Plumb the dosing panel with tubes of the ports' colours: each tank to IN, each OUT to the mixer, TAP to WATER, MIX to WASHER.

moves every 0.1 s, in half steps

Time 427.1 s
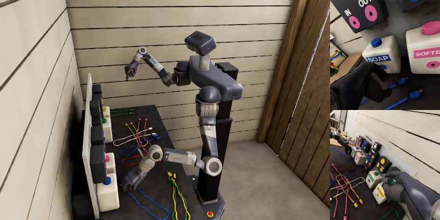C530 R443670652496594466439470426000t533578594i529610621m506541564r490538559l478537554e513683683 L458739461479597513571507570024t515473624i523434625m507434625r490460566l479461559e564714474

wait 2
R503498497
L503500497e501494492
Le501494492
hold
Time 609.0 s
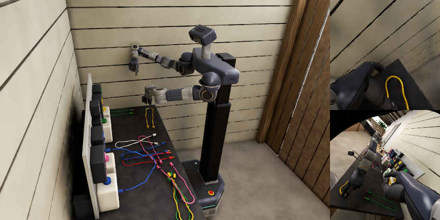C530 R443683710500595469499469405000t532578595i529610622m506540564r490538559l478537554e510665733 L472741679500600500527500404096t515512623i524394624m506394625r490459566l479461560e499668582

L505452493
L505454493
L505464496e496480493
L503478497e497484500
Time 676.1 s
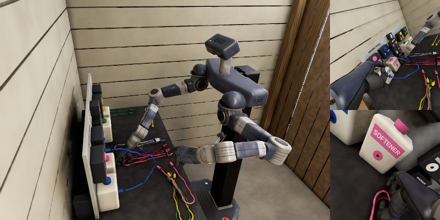C530 R442752515499600500405499470027t516518606i516576607m506543574r490541565l478539559e490676596 L520670431480594528587530462000t532422594i529390621m505460564r490462558l478462554e618654435

R519480510
R526474509
R529472509
R523478509
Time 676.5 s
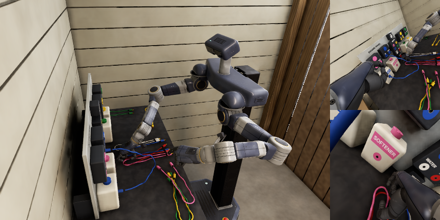C530 R448747517499600500405499470027t516518607i516576607m506543574r490540566l478540560e489674600 L520670431480594528587530462000t532422594i529390621m505460564r490462558l478462554e618654435

R515484505
R508492503
hold
hold
R501498502
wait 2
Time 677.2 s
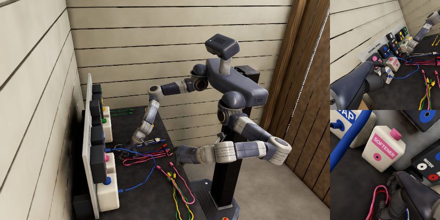C530 R449746517499600500405499470027t516518607i516576607m506543574r490540566l478540560e489673601 L520670431480594528587530462000t532422594i529390621m505460564r490462558l478462554e618654435

R501498502
hold
R501498502
hold
R501498502
hold
Rt500500501i500501503m500500501
Rt501496508i500507511m499501512
Rt501486515i502518516m498511532
Rt501476515i503522513m499540546
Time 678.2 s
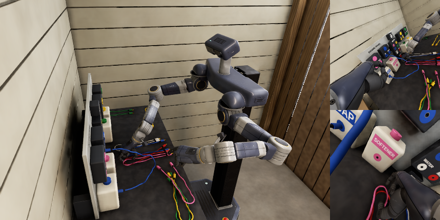C530 R449745517499600500405499470037t517513615i516585619m506544588r490540566l478540560e489673601 L520670431480594528587530462000t532422594i529390621m505460564r490462558l478462554e618654435

Rt499475508i507520506m501559537
Rt500483502m502547519
Rt498492499i504505500m502529503
hold
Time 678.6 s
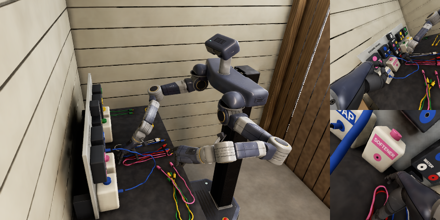C530 R449745517499600500405499470096t517488623i523605624m506601626r490540566l478540560e489673601 L520670431480594528587530462000t532422594i529390621m505460564r490462558l478462554e618654435

hold
R503492503t499500500
R503482503e496486498
R505468503
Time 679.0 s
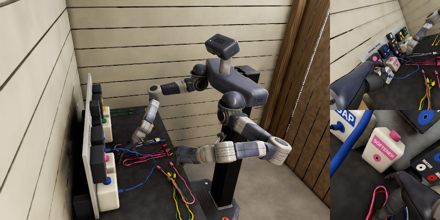C530 R449744517499600500405499470096t515487623i524606624m507606625r490540566l478540560e489672601 L520670431480594528587530462000t532422594i529390621m505460564r490462558l478462554e618654435

R507458505
R507454505
R507456505
R505466503
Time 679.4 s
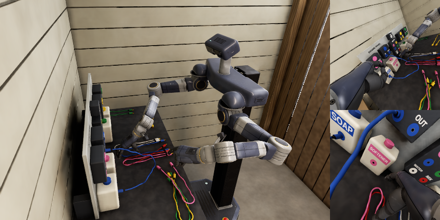C530 R451735518499600500405499470096t515488623i524606624m507606625r490540566l478540560e488668603 L520670431480594528587530462000t532422594i529390621m505460564r490462558l478462554e618654435

R504478502e497484500
hold
R501496502
hold
hold
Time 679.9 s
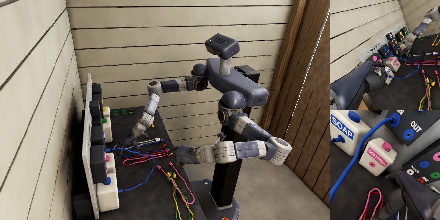C530 R451732518499600500405499470096t515488623i524606624m507606625r490540566l478540560e487666603 L520670431480594528587530462000t532422594i529390621m505460564r490462558l478462554e618654435

R505492506499496498500t500501501i500495502m500499500
R512486508499488498500t500507502i500493502m500497500r500500499l501500499
R523484512497478500500t500503501i500493501r500499500l501499500
R537484516497472500500t500508501i500492500m500492500
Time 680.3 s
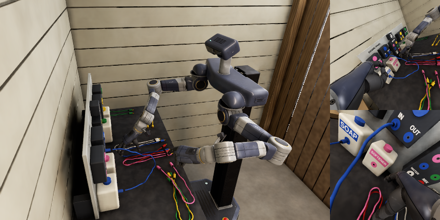C530 R453730518500600499407500464096t515491624i523600626m507604625r490540566l479540559e487665608 L520670431480594528587530462000t532422594i529390621m505460564r490462558l478462554e618654435

R551490520496468498500t500505500i500497499m500489500r500500501e503498550
R564498522495466497500t500508500i500494500m500488500e506498556
R572502523495464497500t500510500m500490500e508500556
R576506524496464498500t500507500i500491500m500493500e511506553
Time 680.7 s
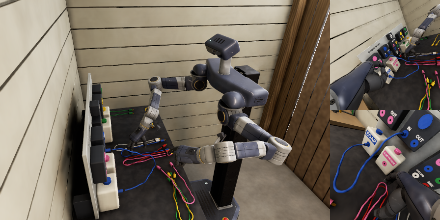C530 R466729523502600496421499439076t515501625i523592626m506591625r490540566l479539560e488665620 L520670431480594528587530462000t532422594i529390621m505460564r490462558l478462554e618654435

R576508524496464498500t500510500i500491500m500495500e512504548
R576510524495464497500m500492500e512498545
R569508522496464495500t500510500i500495500m500495500e511496538
R562506520496464495500t500506500i500492500m500492500e510492533
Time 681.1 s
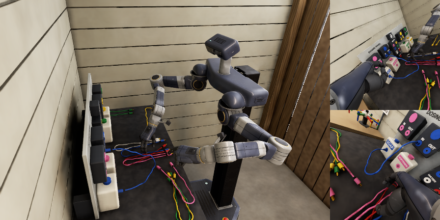C530 R483731527505600494440498420057t515511625i523583626m506583625r490540566l479539560e491665630 L520670431480594528587530462000t532422594i529390621m505460564r490462558l478462554e617654435

R554506520496464495500t500509500i500490500e508484528
R546504516497464497500m500491500e503472519
R534502513499464496500t500509500i500495500m500495500e499468511
R528502511498464494500i500494500m500492500e498468507
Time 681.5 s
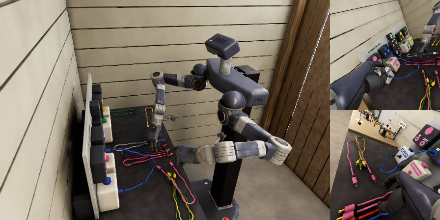C530 R492732530509599493461497408041t515519625i523574626m506575625r490540566l479539560e492660634 L520670431480594528587530462000t532422594i529390621m505460564r490462558l478462554e617654435

R516500510496464495500t500504500e498476501
R508498506497464497500t500504500i500494500m500495500e500498500
R505500503499464496500t500503499i500498499m500498499r500500499e502522499
R507504502499464496500t500511498i500495499m500495499r500500498l500501498
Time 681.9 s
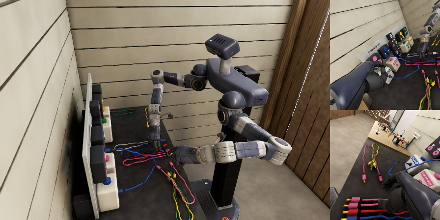C530 R495732532514599495490497401028t515525625i523567625m506568625r490540566l479539560e492659634 L520670431480594528587530462000t532422594i529390621m505460564r490462558l478462554e617654435

R508508501498464494500t500503500i500498500m500498500r500500499l500501500
R510512499498466494500t500508498i500495499m500496499r500500498l500501498
R514518498497470497500t500496501i500501501m500501501r500500501l500500501
R520522499499478498500
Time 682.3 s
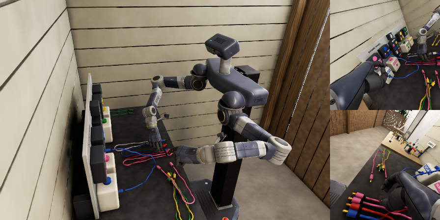C530 R497735531519598498515495401017t516532623i523563625m506565624r490540565l479540558e493669632 L520670431480594528587530462000t532422594i529390621m505460564r490462558l478462554e618654435

R518518500500488500500i500503501e497508487
R513512502e498504491
R507506502e499502496
R503502503500500500500
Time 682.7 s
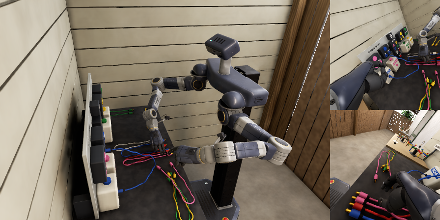C530 R500738531519598499521495402024t515527624i523566626m506567626r490540566l479539560e493671631 L520670431480594528587530462000t532422594i529390621m505460564r490462558l478462554e618654435

hold
R501498502
R501500502
R503510500
R504522499
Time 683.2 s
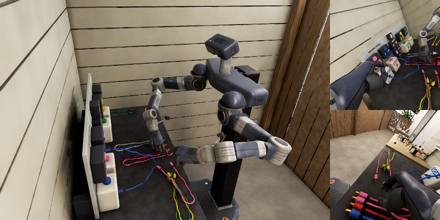C530 R500738531519598499521495402025t515527624i523566626m506567626r490540566l479539560e493671630 L520670431480594528587530462000t532422594i529390621m505460564r490462558l478462554e617654435

R506530498
R507534499
R506530500
R503522500
